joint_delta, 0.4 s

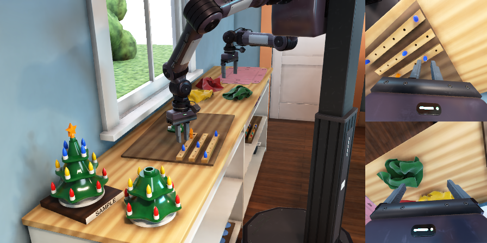R joints 29 6 14 63 -35 -93 19, 582 -310 165, 0 0 -100, 0 100 0, 110. L joints 48 74 -94 94 -46 -14 89, 337 410 79, 0 0 -100, 27 96 0, 24. Torso joints 889. Base. Camera -494 1368 626, 61 -71 -35, -77 -64 -4

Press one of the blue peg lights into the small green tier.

L492484499486510498498500 B500500500
